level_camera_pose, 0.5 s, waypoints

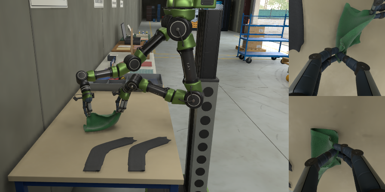R -346 653 1537, 3 100 -5, -52 5 85, 0, tips 0 -8 144, 12 0 146, -12 5 147. L -150 608 1497, -31 95 0, -50 -16 85, 0, tips 0 9 144, 12 -3 147, -12 -4 146. Base. Camera 1556, 1 32 95, 100 -2 0
R413663634503600495448505585000t500500500i500500500m500500500 L463652624469595500450484585000t500500500i500500500m500500500 B500500500

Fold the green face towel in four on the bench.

R413661636502600495455506589000t500527484i500479488m500476487 L462650624468595500454485587000t500474485i500522487m500520489 B500501500
